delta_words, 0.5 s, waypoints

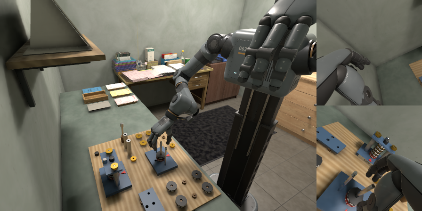R 21 553 626, 0 100 -2, -89 -1 -46, 57, tips 17 10 124, 27 83 124, 6 83 124, -13 40 66. L 192 88 296, 0 100 0, 76 0 65, 96, tips 17 13 122, 29 -106 123, 6 -107 125, -18 -107 121. Base. Camera 674, 1 48 88, 100 -1 0

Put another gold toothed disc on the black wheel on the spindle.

R left 40 up 11 away 51 tipaway 1 ccw 4 close 1t500500500i500500500m500500500r500500499 L right 0 B500500500
